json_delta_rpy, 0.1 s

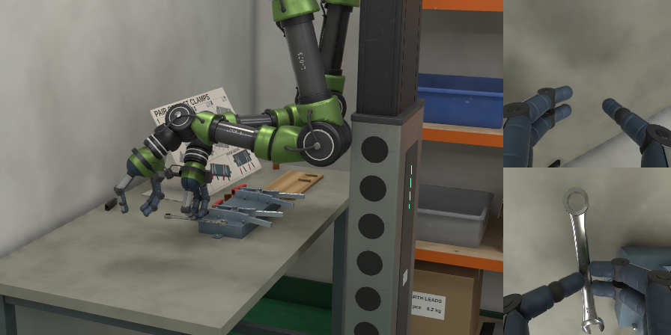R 338 136 855, -1 2 -100, 9 -100 -2, 4, tips 0 -11 129, 12 10 131, -12 10 131. L 411 295 928, 25 6 -97, 60 78 20, 34, tips 0 26 146, 12 -25 147, -12 -25 147. Base. Camera -558 1832 1549, 38 -88 -28, -92 -40 0

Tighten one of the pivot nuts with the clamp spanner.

{"right": {"position": {"x": -1.0, "y": -4.3, "z": 1.2}, "rotation": {"roll": 0.4, "pitch": 0.5, "yaw": 6.3}, "grip": 0.00, "thumb": {"thumb_x": 0.0, "thumb_y": 1.0, "thumb_z": -1.0}, "index": {"index_x": 0.0, "index_y": -1.0, "index_z": 0.0}, "middle": {"middle_x": 0.0, "middle_y": -1.0, "middle_z": -1.0}}}
